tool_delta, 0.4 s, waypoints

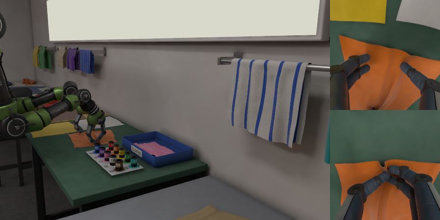R -333 470 1450, 0 100 0, -85 0 -53, 0, tips 0 0 143, 12 15 145, -12 10 146. L -429 458 1614, 0 100 -1, 83 0 55, 58, tips 0 38 146, 12 -37 147, -12 -37 146. Base. Camera 487, 0 21 98, 100 0 0

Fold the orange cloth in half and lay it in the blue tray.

R501500503500500500500t500503499i500499500m500496499 L500498513499500500500t500500500i500500500m500500500 B500500500
